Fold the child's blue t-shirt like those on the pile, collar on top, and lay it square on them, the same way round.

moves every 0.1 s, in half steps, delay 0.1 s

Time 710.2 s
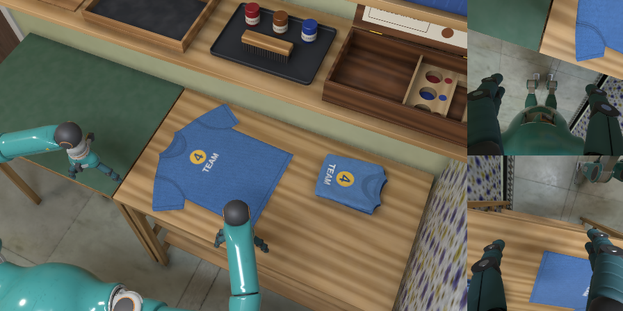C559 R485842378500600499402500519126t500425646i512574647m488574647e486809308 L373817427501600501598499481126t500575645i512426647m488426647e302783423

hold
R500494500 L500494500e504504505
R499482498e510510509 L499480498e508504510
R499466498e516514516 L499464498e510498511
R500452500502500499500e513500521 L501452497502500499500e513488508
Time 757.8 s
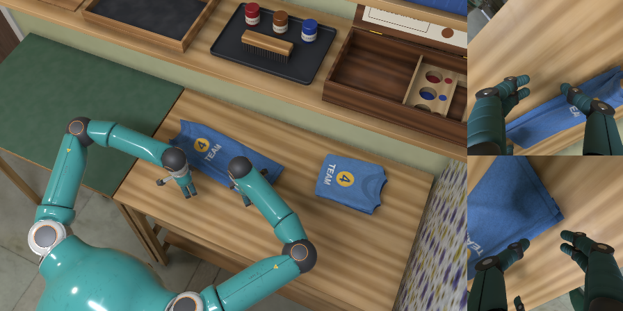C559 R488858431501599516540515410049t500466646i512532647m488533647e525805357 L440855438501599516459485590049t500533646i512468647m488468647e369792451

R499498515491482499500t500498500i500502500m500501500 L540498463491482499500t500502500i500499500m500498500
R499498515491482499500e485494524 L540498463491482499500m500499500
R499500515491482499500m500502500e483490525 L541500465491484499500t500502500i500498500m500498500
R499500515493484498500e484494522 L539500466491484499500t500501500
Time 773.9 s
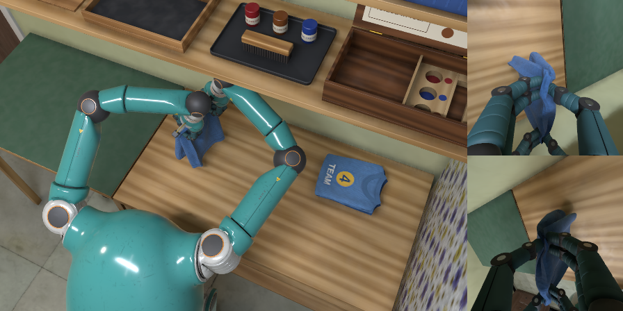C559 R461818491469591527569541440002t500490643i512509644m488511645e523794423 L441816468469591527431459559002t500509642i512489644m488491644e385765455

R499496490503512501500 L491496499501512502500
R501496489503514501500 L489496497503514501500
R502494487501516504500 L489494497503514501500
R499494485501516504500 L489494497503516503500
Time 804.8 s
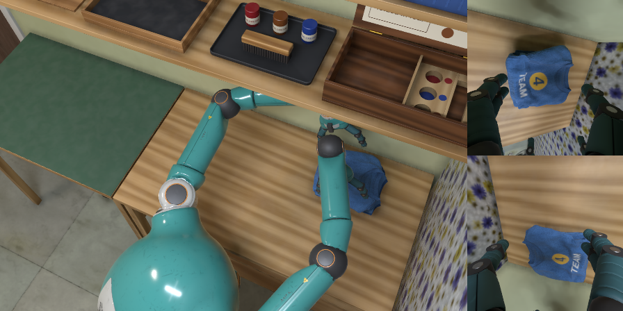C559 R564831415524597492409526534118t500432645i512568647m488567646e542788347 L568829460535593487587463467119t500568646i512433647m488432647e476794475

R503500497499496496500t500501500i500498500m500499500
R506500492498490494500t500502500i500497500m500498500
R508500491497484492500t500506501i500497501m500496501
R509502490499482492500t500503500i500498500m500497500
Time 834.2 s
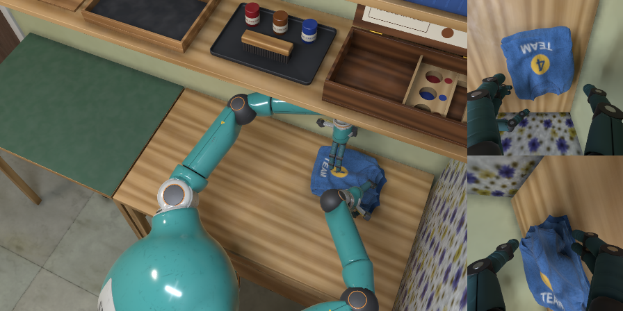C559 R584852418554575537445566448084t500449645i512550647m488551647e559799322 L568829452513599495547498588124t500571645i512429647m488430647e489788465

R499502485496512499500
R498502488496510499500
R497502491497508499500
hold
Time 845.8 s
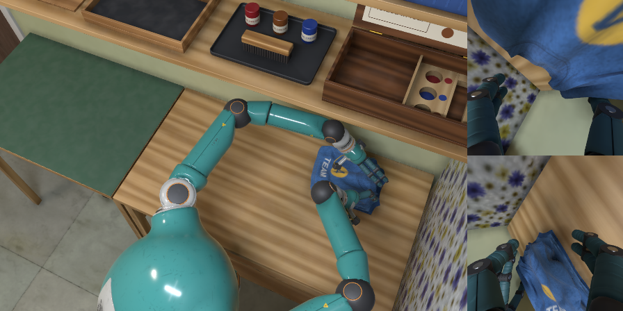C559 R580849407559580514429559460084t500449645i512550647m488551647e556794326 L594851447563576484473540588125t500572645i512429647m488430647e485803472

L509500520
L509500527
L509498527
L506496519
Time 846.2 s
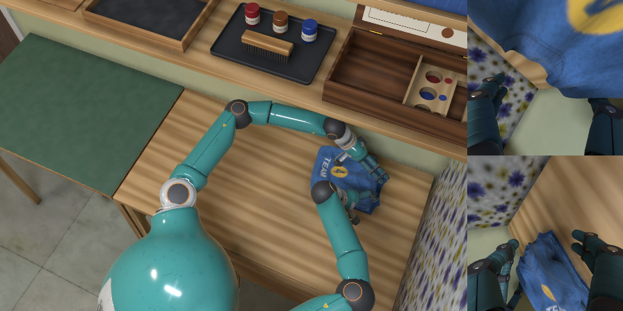C559 R580849407559580514429559460084t500449645i512550647m488551647e556794326 L596851450562576484473540588125t500572645i512429647m488430647e485804472

L503492514
L499478511
L498462507
L496456506
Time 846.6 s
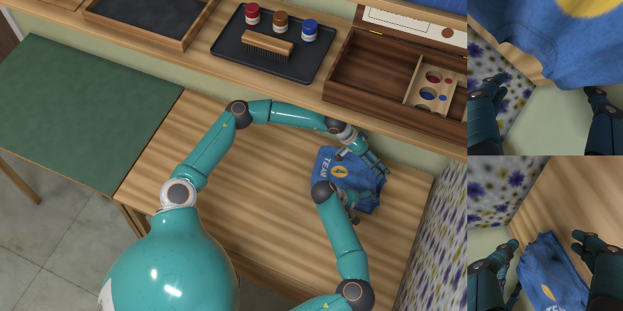C559 R580849407559580514429559460084t500449645i512550647m488551647e556794326 L596848454563576484473540588125t500572645i512429647m488430647e485802471

L495458504501502502500
L492470503506510504500
L492478501509518508500
L490482501512522511500
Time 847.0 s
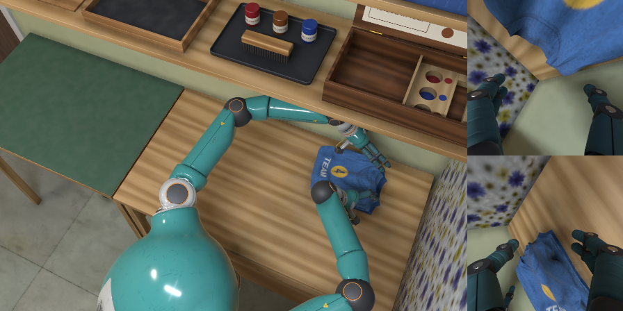C559 R580849407559580514429559460084t500449645i512550647m488551647e556794326 L595840455561578484476538589125t500572645i512429647m488430647e485800471

L488482502512522511500
L485482501512524511500
L483484499515524512500
L481484500515524512500
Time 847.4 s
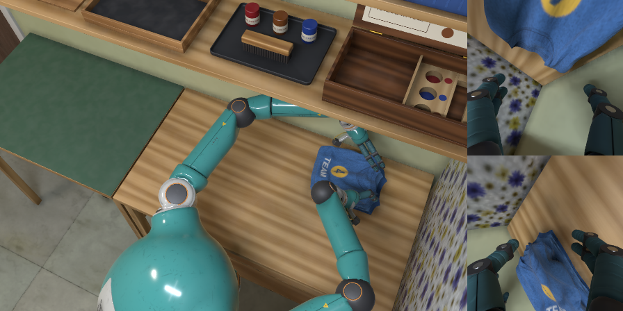C559 R580849407559580513429559460084t500449645i512550647m488551647e556794326 L591836455550585481491526596125t500572645i512429647m488430647e489797468

L478486499513524513500
L477488499513522513500
L477488499514522510500
L474488498514522510500
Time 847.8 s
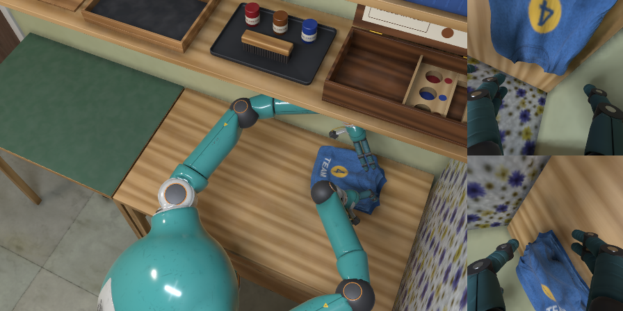C559 R580849407559580514429559460084t500449645i512550647m488551647e556794326 L586833455539590483507516598125t500572645i512429647m488430647e490794466

L472490497512522511500
L471492495512522511500
L469492496512522511500
L469492496512520511500
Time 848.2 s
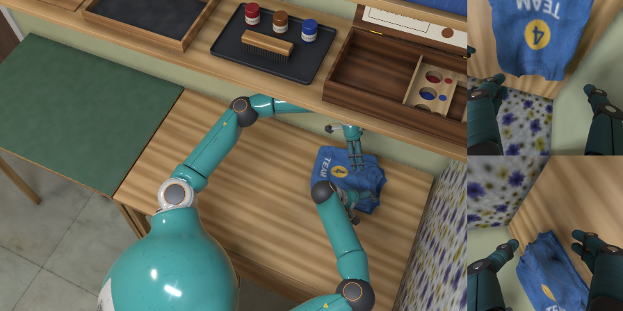C559 R580849407559580514429559460084t500449645i512550647m488551647e556794326 L580831454529595486523507597125t500572645i512429647m488430647e490791466

L469494496510520511500
L471496495510518509500
L471498495509516508500
L471498495509516508500
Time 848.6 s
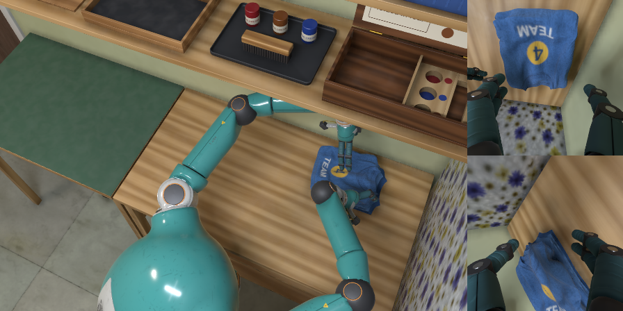C559 R580849407559580514429559460084t500449645i512550647m488551647e556794326 L573830453521597490535502594125t500572645i512429647m488430647e489790466

L473498494509514508500
L477498493507512508500
L479500494506512506500
hold
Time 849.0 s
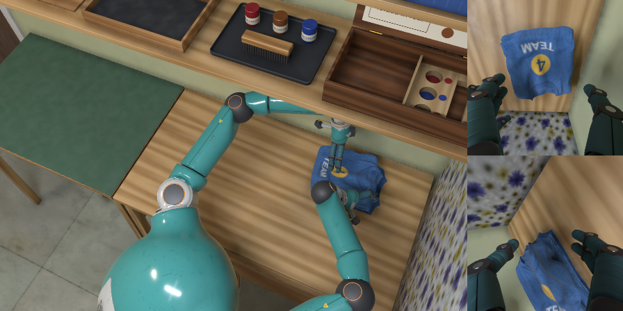C559 R580849407559580514429559460084t500449645i512550647m488551647e556794326 L567830452514599495546498589125t500572645i512429647m488430647e486788467

hold
L500500500
hold
L498500501t500498501
L489502504499500496500t500499501i500501500
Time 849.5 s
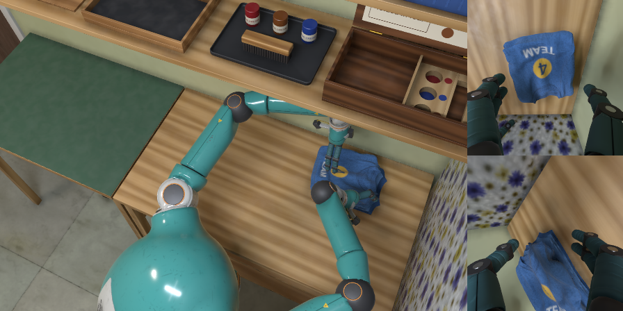C559 R580849407559580514429559460084t500449645i512550647m488551647e556794326 L566830452513599495548498588125t500572645i512429647m488430647e486788467

L479506505496500493500i500499500
L471508508494500489500t500496501i500503501m500503501
L469510508496500487500t500499500i500502500m500502500
L467512509496498487500t500494501i500505501m500505501
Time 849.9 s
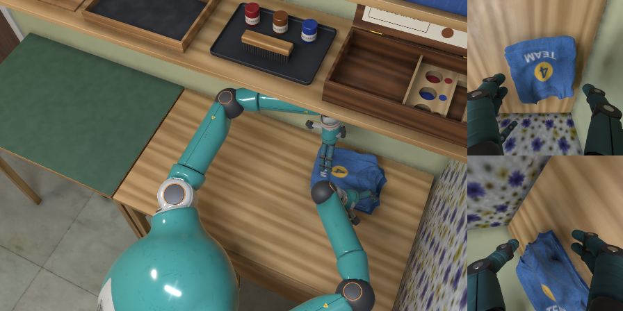C559 R580849408559580514429559460084t500449645i512550647m488551647e556794326 L561831453520598493547497588122t500569646i512430647m488431647e480789472

L465514510493498485500t500500499i500501499m500501499
L463516510492500484500t500495501i500503501m500503501
L463518510492500484500t500501499i500500499m500499499
L465520510492498484500t500497501i500502501m500503501
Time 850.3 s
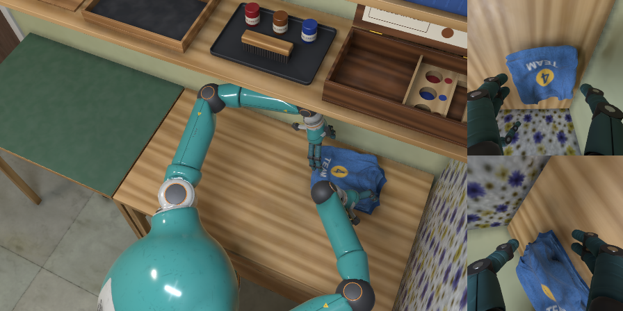C559 R580849407559580514429559460084t500449645i512550647m488551647e556794326 L552835455533594488546495589114t500566647i512434648m488434647e462792480

L465522510492498482500t500502499i500500499m500500499
L467524509492500482500t500497500i500502500m500502500
L469526508492500482500t500502499i500498499m500498499
L474526504491500480500t500501499i500500499m500499499
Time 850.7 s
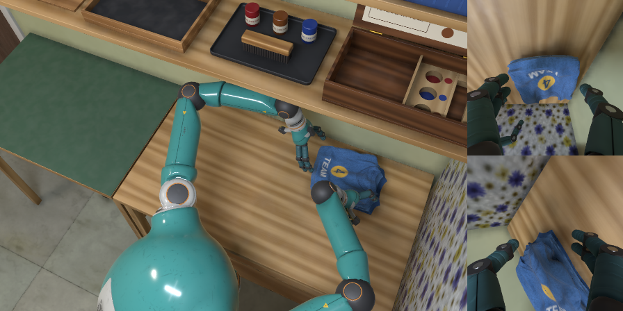C559 R580849407559580514429559460084t500449645i512550647m488551647e556794326 L546840457544588484545494589112t500565646i512435647m488436647e450793483

L476528504491500480500t500501500i500499500m500499500
L480530504492498482500t500496501i500503501m500503501
L484532503492498482500t500499500i500501500m500501500
L488532502492500484500t500496501i500504501m500504501
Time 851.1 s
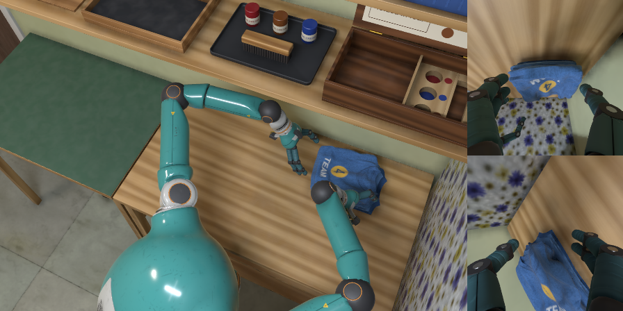C559 R580849407559580514429559460084t500449645i512550647m488551647e556794326 L541847458558578478543493590111t500564646i512436647m488436647e434794483

L492532503494500489500t500500499i500501499m500501499
L496534501498500494500t500496501i500503501m500503501
L497538499t500501499i500500499m500500499
L497538497t500496501i500503501m500503501
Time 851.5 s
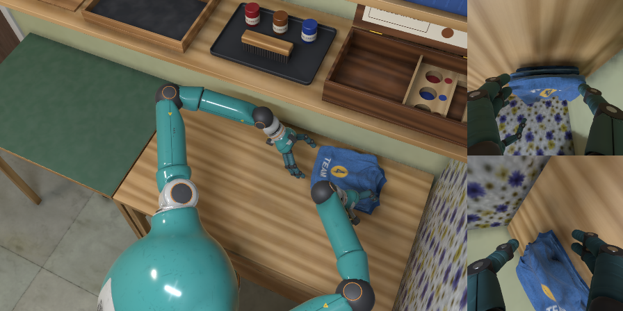C559 R580849407559580514429559460084t500449645i512550647m488551647e556794326 L540853458563574477542493590107t500562646i512438647m488438647e432795483

L497534497t500501499i500500499m500500499
L499532498t500496500i500502500m500503500
L501528497t500502499i500498499m500499499
L505526496t500501500i500500499m500499500
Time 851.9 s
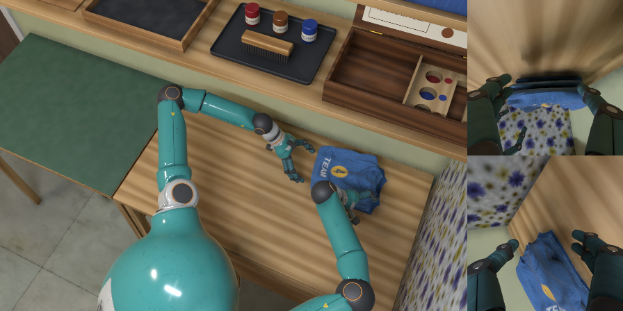C559 R580849407559580514429559460084t500449645i512550647m488551647e556794326 L540862457562574477542493590103t500560646i512439647m488440647e433797484

L511522494m500500499
L515518495i500501500m500501500
L514516497m500501500
L508510497t500499499
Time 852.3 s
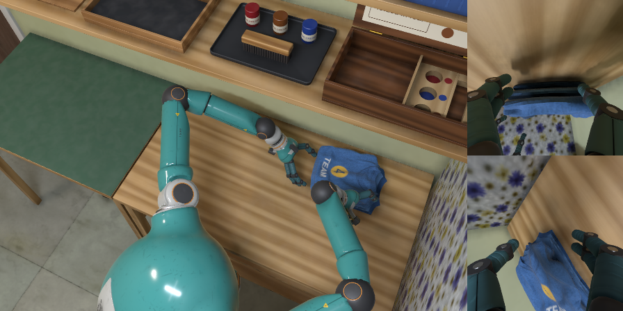C559 R580849407559580514429559460084t500449645i512550647m488551647e556794326 L543865456562574476542493590106t500562646i512439646m488440646e436798484

hold
hold
hold
L503500501
L504500501
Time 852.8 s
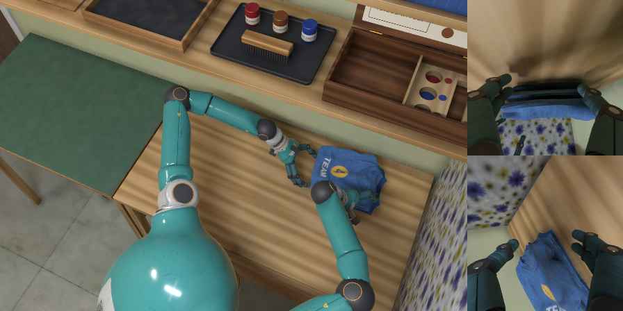C559 R580849407559580514429559460084t500449645i512550647m488551647e556794326 L543866456562574477542493590104t500561645i512439647m488440647e438799484

L504500499
L506500498
L506500498
L506500498e506492498
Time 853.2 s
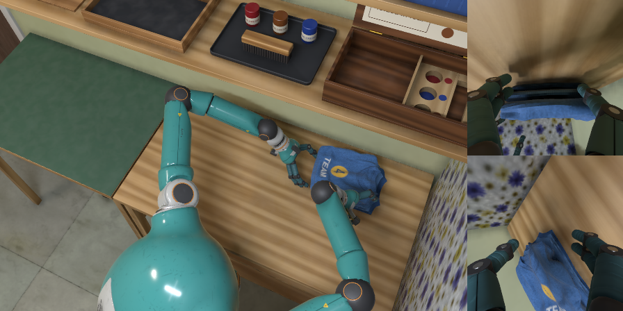C559 R580849407559580514429559460084t500449645i512550647m488551647e556794326 L544866456562575477542493590104t500561645i512439647m488440647e438800485

L508500497e510496499
R500500500 L508498497
L506500498
L508500497
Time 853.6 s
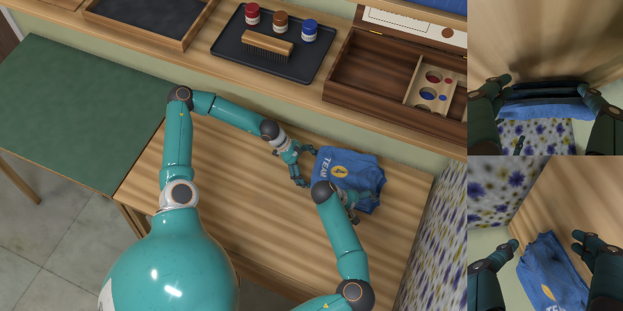C559 R580848408559580514430559460084t500449645i512550647m488551647e556794326 L546866455563574477542493590104t500561645i512439647m488440647e440799484

L508500497
L508500497
L508500497t500500501
L508500497
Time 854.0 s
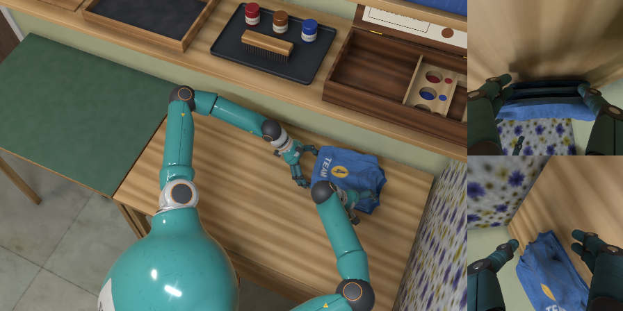C559 R580849408559580514429559460084t500449645i512550647m488551647e556794326 L547866455562575477542493590105t500562645i512439647m488440647e442800485

L506500498
L506500498
L506500498
hold
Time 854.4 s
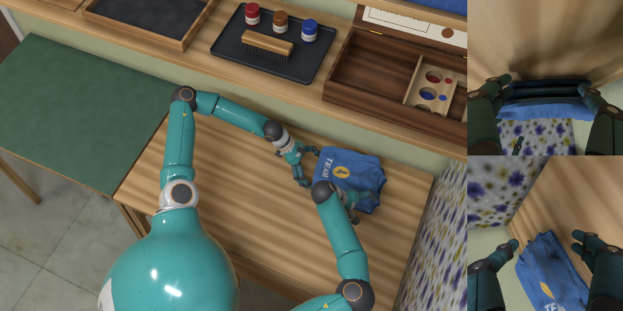C559 R580849408559580514429559460084t500449645i512550647m488551647e556794326 L549866454562574477542493590105t500562646i512439647m488440647e443800485

L502500499
hold
Lt500500499
hold
Lm500499500
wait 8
L502502499
L504502499
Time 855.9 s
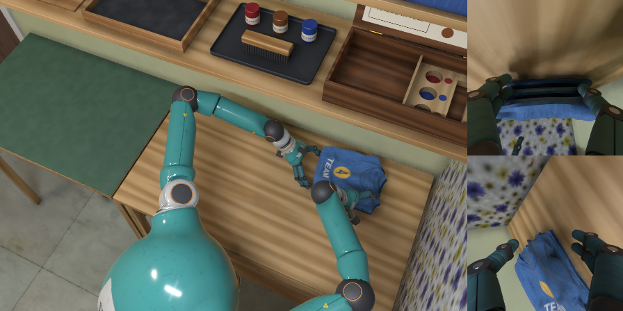C559 R580849408559580514429559460084t500449645i512550647m488551647e556794326 L549866454562574477542493590105t500562645i512439647m488439647e443800485

L504500499t500500501m500501500
L504500499
hold
hold
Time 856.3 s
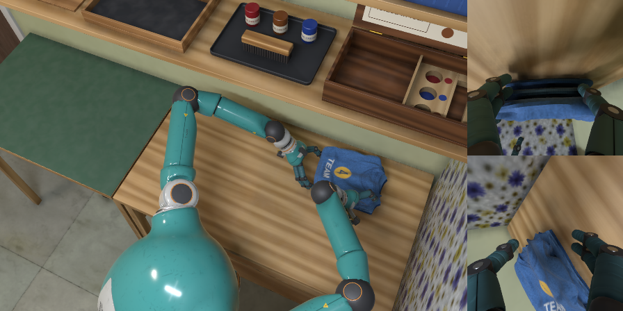C559 R580849408559580514429559460084t500449645i512550647m488551647e556794326 L550866454562574477542493590105t500562646i512439647m488439646e444800485

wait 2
Rt500499500i500501500m500501500 Li500499500m500499500
R497496499 L493498504t500501499
R495492497500502500500t500497500i500503500m500502500 L482498508t500502499i500498500m500498500
R493490498 L476498510t500502500
R493490498500502500500t500497500i500504500m500503500 L475496508t500502500i500498500m500498500
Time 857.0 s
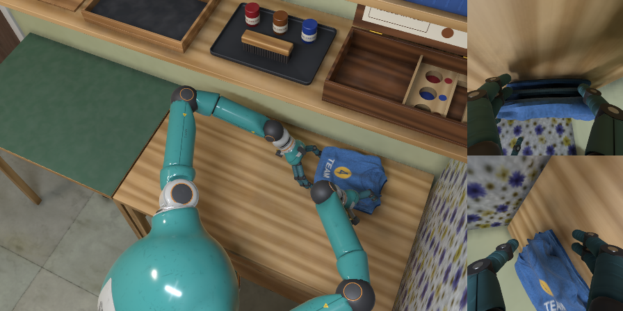C559 R579848407559580513429559461087t500447645i512551647m488552647e556793326 L547866455563574477542493590108t500563645i512438647m488438646e441799485

R492488496500504500500 L475494508
R492486496t500497500i500503500m500504500 L477492508t500502500i500498500m500498500
R491484497500502500500t500497500 L479488505t500501500
R491484497500504500500t500496500i500503499m500503499 L482482504t500502500i500498500m500498500
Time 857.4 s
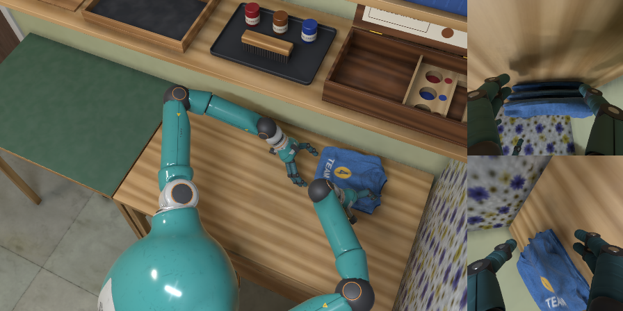C559 R578845407559580512429559462092t500445645i512554647m488554647e556792326 L543865457563574477542493590111t500565645i512437647m488437647e437798484

R489484497500504500500m500503499 L484474503
R488484496500504500500t500497500i500504500m500503500 L484468503t500502500i500498500m500498500
R488482496t500497500i500504500m500503500 L486462503
R490480495500504500500i500502500 L490456501t500502500i500498500m500498500
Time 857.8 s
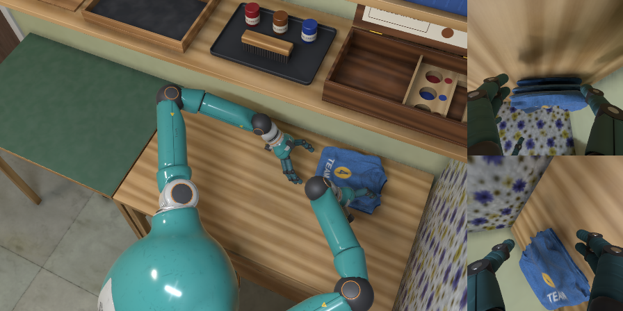C559 R575842406560580511428559464099t500441645i512557646m488558646e555790327 L539859457563574477542493590115t500567645i512435647m488434646e431796483

R490482495t500496500i500503500m500503500 L494456500501500502500
R488482496498504501500 L498458501503500508500i500498500m500498500
R488482496498506501500t500496500i500505500m500505500 L502460499505500515500t500501500i500499500m500499500
R489482497i500503500m500503500 L503460497509502520500t500502500i500499500m500499500
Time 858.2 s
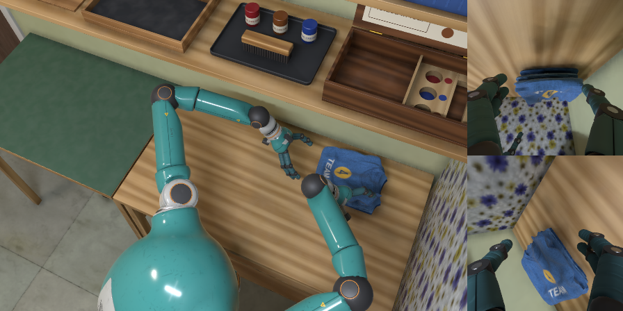C559 R573837405560580509427559466106t500437645i512561647m488561647e554787327 L537850458561576477542493590119t500569645i512432646m488432646e429794482

R489482497500504500500t500496500i500504500m500505500 L505462496510502524500i500499500
R488480496500504500500t500498500m500503500 L507462496510502524500t500502500i500498500m500498500
R490482495500504500500t500496500i500504500m500504500 L508462493510502522500
R490484495500504500500 L509464490510500522500t500501500i500498500m500498500e560490497
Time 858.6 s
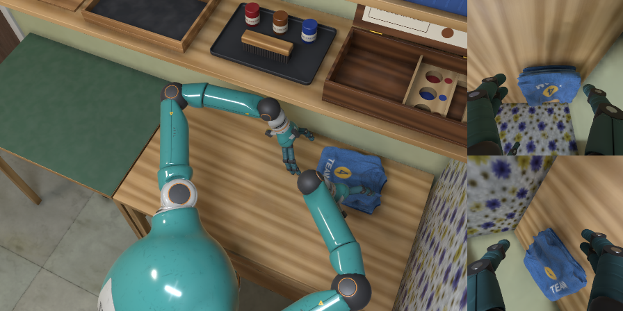C559 R570833404560580506425559469116t500433645i512566647m488566647e553784328 L538840457545588483545494589124t500571645i512430646m488430646e440793483

R490484495500504500500t500496500i500504500m500503500 L511464490510500522500e561488494
R491484497 L511466490508502523500t500501500i500499500m500499500e558484491
R491484497500502500500t500497500i500503500m500503500 L511468490507502521500e558486489
R491486497500504500500t500497500i500502500m500503500 L514470491508500518500t500502500i500499500m500498500
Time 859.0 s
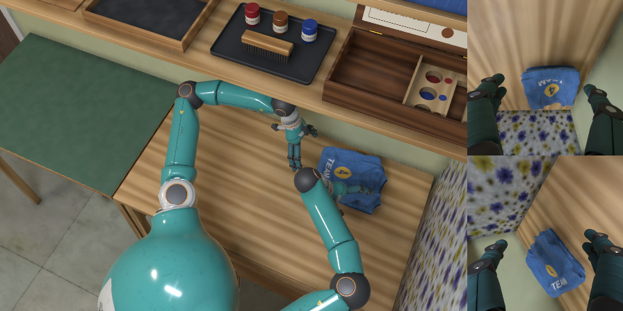C559 R568829403560580505425559470123t500429645i512570646m488569646e552783328 L539834455531594488546496589126t500572645i512428646m488429646e450791482

R491488499i500502500m500503500 L514474491508500516500
R493488498500502500500t500498500i500502500m500503500 L514476491507502515500t500502500i500498500m500498500
R493488498500502500500i500502500 L512478492506502513500
R495492497500502500500t500499500 L510482492504500511500
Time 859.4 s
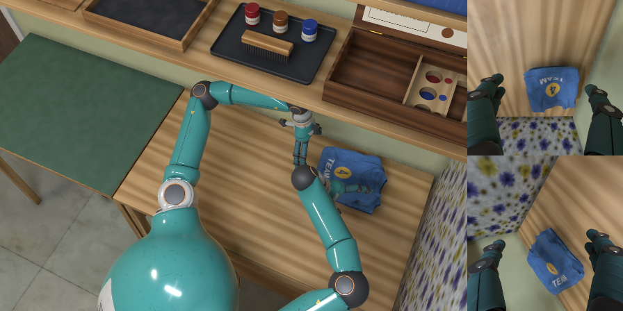C559 R566826402560580504424559472126t500426645i512573646m488573646e551781328 L542827453519598493547497588126t500574645i512427646m488426646e462788479

R497496499500502500500 L507490496503500508500
hold
hold
hold
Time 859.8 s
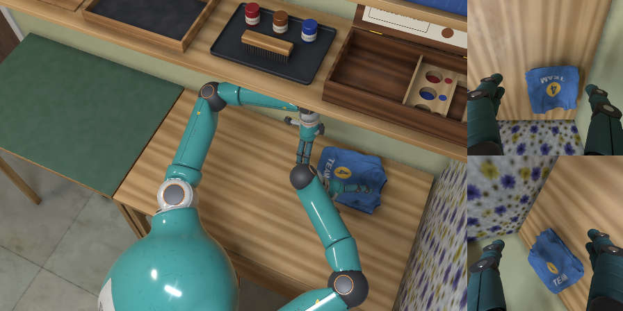C559 R566825402560580503424559473126t500425645i512574646m488575646e550780329 L543825452513599495548498588126t500575645i512426646m488426646e467787477

hold
hold
hold
hold
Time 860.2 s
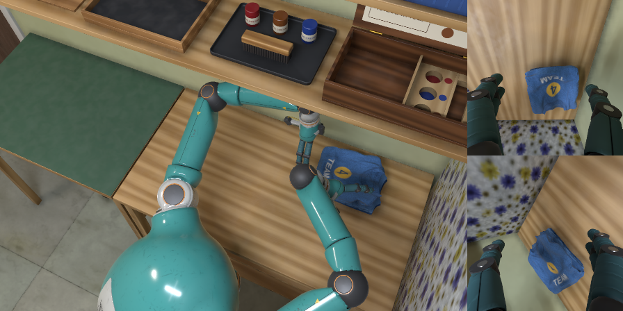C559 R566825402560580503424559473126t500425645i512574646m488574646e550780329 L543825452513599495548498588126t500575645i512426646m488426646e467787477

hold
hold
hold
hold
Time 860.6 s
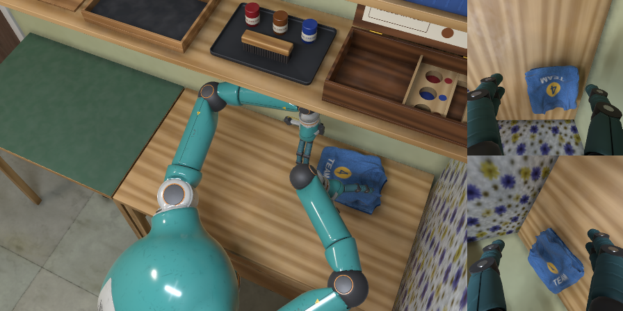C559 R566825402560580503424559473126t500425645i512574646m488574646e550780329 L543825452513599495548498588126t500575645i512426646m488426646e467787477

done
